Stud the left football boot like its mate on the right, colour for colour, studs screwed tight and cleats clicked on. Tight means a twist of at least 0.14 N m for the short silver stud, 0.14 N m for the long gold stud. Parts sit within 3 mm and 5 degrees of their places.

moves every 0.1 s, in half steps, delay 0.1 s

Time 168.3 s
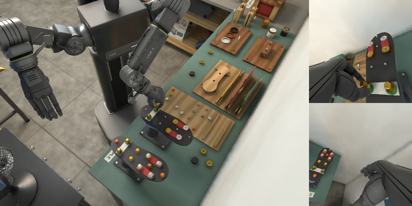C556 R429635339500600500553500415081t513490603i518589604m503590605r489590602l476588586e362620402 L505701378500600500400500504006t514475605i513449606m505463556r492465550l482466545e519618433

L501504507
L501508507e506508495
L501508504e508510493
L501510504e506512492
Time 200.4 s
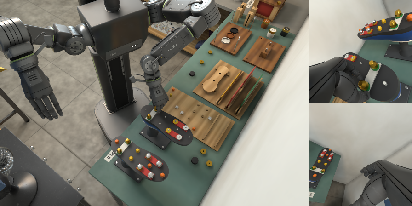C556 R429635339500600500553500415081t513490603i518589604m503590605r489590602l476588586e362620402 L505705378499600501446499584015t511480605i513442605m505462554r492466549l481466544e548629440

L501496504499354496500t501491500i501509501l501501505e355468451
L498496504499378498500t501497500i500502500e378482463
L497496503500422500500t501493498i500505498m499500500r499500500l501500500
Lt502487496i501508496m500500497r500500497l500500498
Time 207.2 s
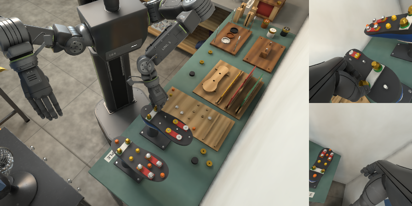C556 R429635339500600500553500415081t513490603i518589604m503590605r489590602l476588586e362620402 L505704379500600500444500583003t518472604i513449604m506462554r491464548l481465544e543623440

L501498502500528500500i508535478
L503498500498528501500
L503498500498524501500
L503498503500518500500t498464479r500499500
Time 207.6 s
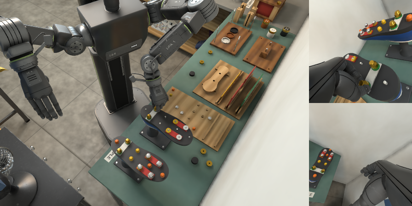C556 R429635339500600500553500415081t513490603i518589604m503590605r489590602l476588586e362620402 L505704379500600500458500591003t518472604i513449604m506462553r491464547l481465543e548625443

L501498502500514500500
L501498502501512502500
L501498502501510502500t496464479i507535477
L501498502500510500500
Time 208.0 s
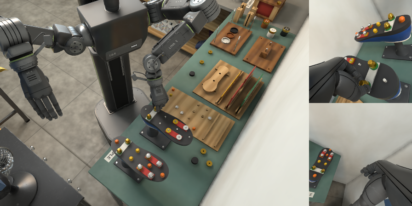C556 R429635339500600500553500415081t513490603i518589604m503590605r489590602l476588586e362620402 L505704379500600500466500594003t518471604i513449604m506462553r492464547l481465543e550626444

L501498502500512500500
L503498500500518500500
L504498502500524500500
L504498502498526501500
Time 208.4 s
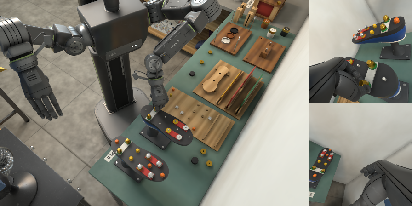C556 R429635339500600500553500415081t513490603i518589604m503590605r489590602l476588586e362620402 L505704379501600500473500596003t518472604i513449604m506462553r492464547l481465543e551627445

L503498500498524501500t495464479
L503498500501518502500
L503498500500514500500
L503498500500512500500
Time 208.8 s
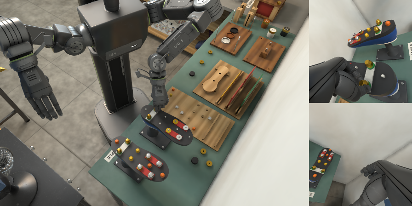C556 R429635339500600500553500415081t513490603i518589604m503590605r489590602l476588586e362620402 L505704379500600500486500599003t518471604i513449604m506462553r492464547l481465543e554628447

L501498502500510500500
L501498502500510500500
L503498500500510500500t494464478i507536476
L503498500500508500500
